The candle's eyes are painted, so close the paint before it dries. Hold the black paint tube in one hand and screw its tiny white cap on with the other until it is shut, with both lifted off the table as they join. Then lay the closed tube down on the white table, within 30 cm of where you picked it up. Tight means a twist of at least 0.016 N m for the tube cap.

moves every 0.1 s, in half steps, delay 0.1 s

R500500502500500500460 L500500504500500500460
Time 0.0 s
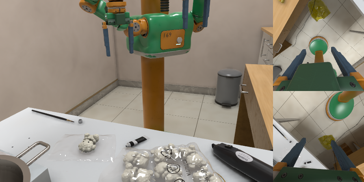C522 R482537441500600500592500538080e451489480 L555517452499600499408499461080e572478496

R498504498500494502460 L498504502496502504460
R491510493503486508460 L494512501491504509460
R486518485503478512471 L492516499483506516477e553476529
R482522482504472516500 L488520497480508520500e561478532
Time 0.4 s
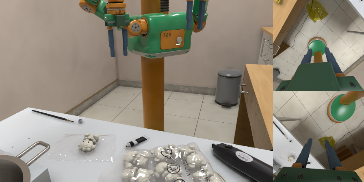C522 R481539439497600501590503544030e452488479 L554519451495600495407494463030e575476498

R480524480504468516500 L486522497478508524500e563484532
R478524478504468516500 L484522500478508524500e563492526
R478524476504468518500 L482522500476510524500e562500522
R478524476504468518500 L482522498476510524500
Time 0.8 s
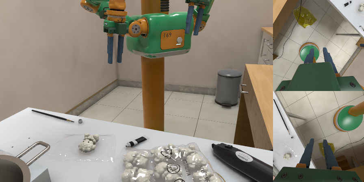C522 R476544434485599503577510563028e454488474 L550523450479595479408473471028e588472505

R478524476504466518500 L484520498478510524500
R479524474504466516500 L484520498478510524500
R479524474504468516500 L484520498478510522500
R480524476504468518500 L484520500478508522500
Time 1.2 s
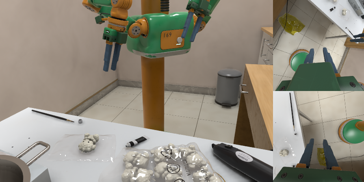C522 R471551428471596501555516582028e458489468 L546528448459584465413452486028e602475510

R478524476504468518500 L484518500478508524500
R479522474504468516500 L486518499478510524500
R479522474504466516500 L486518499476510524500
R479524474504466518500 L484518500476510524500
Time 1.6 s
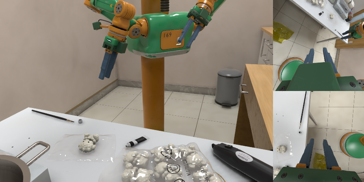C522 R467555423461592497535518592028e460489465 L543532448445571456421438499028e608478511

R479524474504468518500 L484516500478510522500
R479524474504468516500 L484516500478508522500
R479522474504468516500 L484516500478508524500
R479522474504468516500 L484514502476510524500
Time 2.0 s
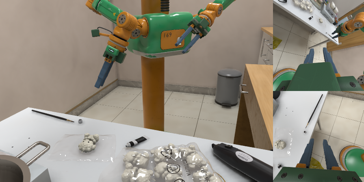C522 R462561416452587490510517598028e462491462 L540536447432553450433428515028e614484510

R481522474504466516500 L486514501476510524500
R481524474504466516500 L486516501478508524500
R481524474506468518500 L484516502478510522500e530584475
R481522474506468518500 L484514504476510522500
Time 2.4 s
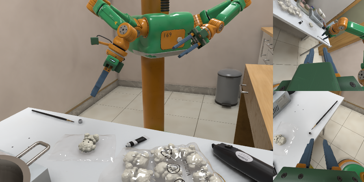C522 R458567410444580479481512598028e464494458 L536540446419529448450421535028e621499504

R483522474504466516500 L488514503476508524500
R483522474504468516500 L488512503478508524500
R483520476504470516500e505508491 L488514503480508522500e503586494
R486518479503474514500 L490514503482508520500
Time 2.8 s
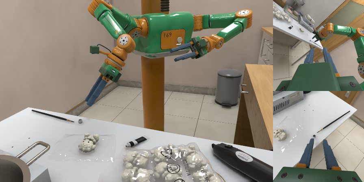C522 R454571404441575470461506592028e465496456 L534543446414509450463421549028e624515502

R488514483503478510500 L490512505484508518500
R490512485503482508500 L493510507485506514500
R495508490501488506500 L494506505491504509500
hold
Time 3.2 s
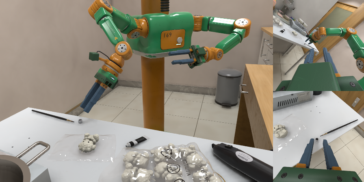C522 R452574400441571463447500585028e466497455 L532545447412493454475423559028e622525500

R500498502500498500500
hold
hold
hold
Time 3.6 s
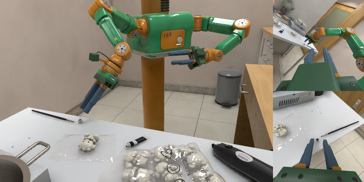C522 R451574400441571462446500584028e466498454 L532545447411492454476424560028e622526499

hold
R502498504 L502500504
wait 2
L500498504
hold
R500498504
R498500502
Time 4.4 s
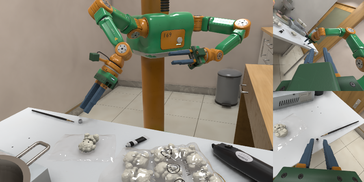C522 R452574400441571462446500584028e466498454 L532545447411492454476424560028e622526499

R494510497
R489520491
R485524489
R487524489
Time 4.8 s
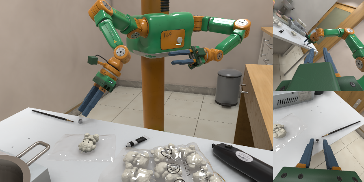C522 R450577398441571462446500584028e466499454 L532545447411492454476424560028e622526499

R489520491
R491514495
R496506498
hold
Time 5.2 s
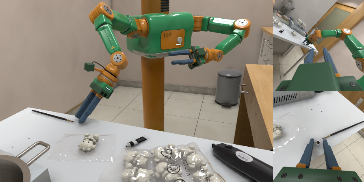C522 R447581396441571462446499584028e467503452 L532545447411492454476424560028e622526499

hold
R500498502498500500497
hold
R500498502500500500497
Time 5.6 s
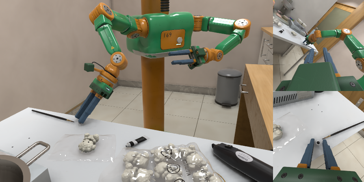C522 R447581396441571462446500584025e467503452 L532545447411492454476424560028e622526499

hold
R502498502500500500497
hold
R500498504500500500497
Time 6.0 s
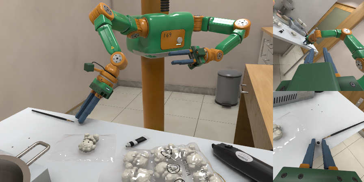C522 R447581396441571462446500584019e467503452 L532545447411492454476424560028e622526499

hold
R500500502500500500497
R500500502
R500498502498500500497
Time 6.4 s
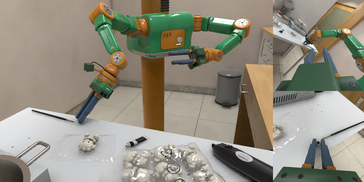C522 R447581396441571462446500584013e467503452 L532545447411492454476424560028e622526499

hold
hold
hold
R504470504 L504496500498500498500
R511442505502498496500 L508492497
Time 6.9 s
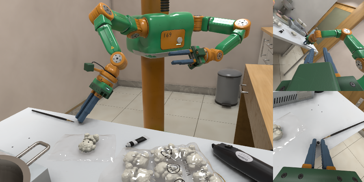C522 R447581396441571461446501584013e466503452 L532545447411492454476424560028e622526499

R533436513501494486500 L512488497498502498500
R554446521501492474500 L512488495498502496500
R569458523501490468500 L513486493496502496500
R575466525500488464500 L513486493496502496500
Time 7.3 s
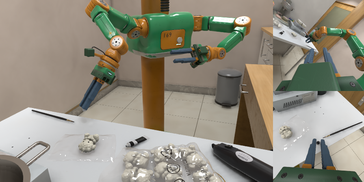C522 R454570398450577460443506582013e461496459 L534543446411494455475425561028e622522500

R575472527502488464500 L515484492498500496500
R575472527502488464500 L515482490498500496500
R577470528502488464500 L517482490495502494500
R577470528502486464500 L517482490495502494500
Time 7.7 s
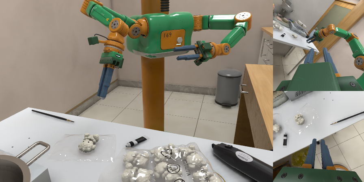C522 R471562404478588458439522577013e453495469 L537539443410495457473427563028e623516500

R577468528502486462500 L517482488495502494500
R577468528500488462500 L517480490496502496500
R577468528500488462500 L517482490498502496500
R579466528502488462500 L515482490498502496500
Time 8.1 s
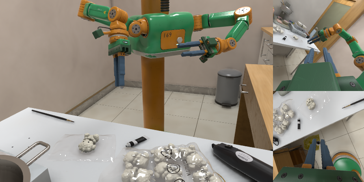C522 R486556410505590457441537571013e448500473 L541535441409498459472430566028e622511500

R577466528502486462500 L515484490496502496500
R577466530502486464500 L513484493496500496500
R577464530502486464500 L513486493498500496500
R575464531502488462500 L513486493498502496500
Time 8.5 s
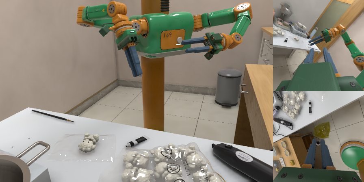C522 R500550415529587460445549567013e446504474 L543532439408500460471432568028e622508500

R575462529502488462500 L512488495
R575462531502486462500e497530492 L510488495498500498500e500500500
R575462531502486462500e498516496 L512488495496500498500e502500504
R575460531500488462500e500512496 L512488495496500498500e498496500
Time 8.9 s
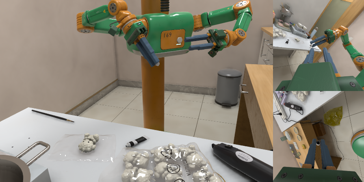C522 R516542421554576465454562564013e445510473 L546530437408501461470434569028e621505501

R573462531502488464500e502506496 L510490497498502498500e496492496
R571460531502488462500e501508494 L508492497e496494496
R565464528501488466500 L506494499498500498500e498496498
R557468524501490470500 L502498502
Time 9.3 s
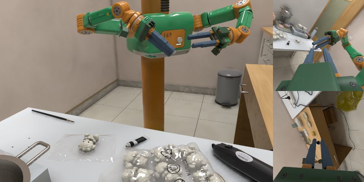C522 R532533428577557472468573561013e445511472 L548527435408502462469436570028e621504501

R546474521501492474500 L500500502
R536478517500494480500
R521486510499496488500
hold
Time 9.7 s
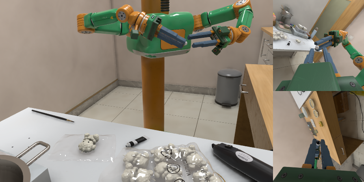C522 R541529431586545477476576560013e446510471 L548527435408502461469436570028e621504501

hold
hold
hold
hold
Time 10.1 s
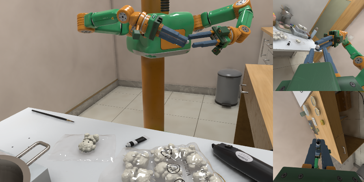C522 R542528431587543477477577559013e446509471 L548527435408502461469436570028e621504501

R500502504
hold
R498500504
hold
hold
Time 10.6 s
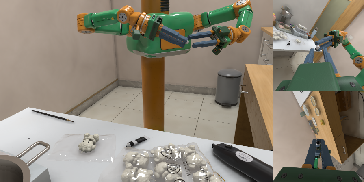C522 R541528431587543477477577559013e446510471 L548527435408502461469436570028e621504501

R500500504 L491498495498502502500
L481500488498506504500
L479500488498504504500
L481500494498502502500
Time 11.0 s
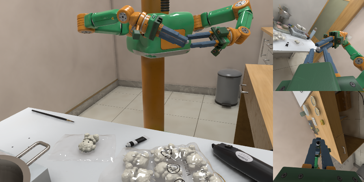C522 R542528432587544477477577559013e446510471 L545527433407500464472436572028e619505498

L490500499
hold
hold
hold
L500500502500500502497
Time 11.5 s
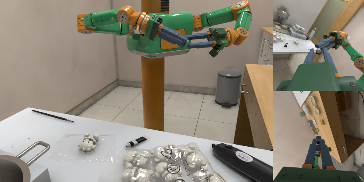C522 R542528432587543477477577559013e446510471 L543527433407500464473437572028e618506496

hold
L500498502500500500497
hold
L500500504500500500497
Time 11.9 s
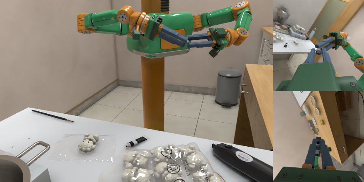C522 R542528431587543477477577559013e446510471 L543527432407499464473436572022e618506496

hold
L502500502500500500497
hold
L500498502500500500497
